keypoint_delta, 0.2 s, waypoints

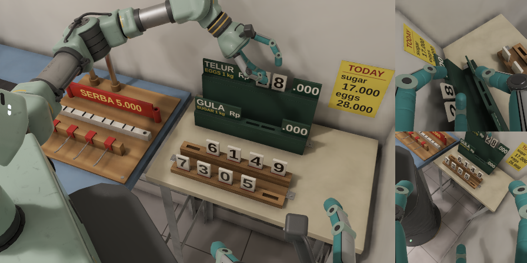R 85 422 176, -9 66 74, 97 21 -7, 142, tips 0 -82 147, 71 41 147, -71 41 147. L 146 579 729, 71 63 -32, -41 -1 -91, 48, tips 0 32 147, 28 -16 147, -27 -16 147. Base. Camera 836, -4 74 67, 100 5 0

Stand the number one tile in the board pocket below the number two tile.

R500500500 L467536459500503505496503497t500500500i500500500m499499500 B500500500
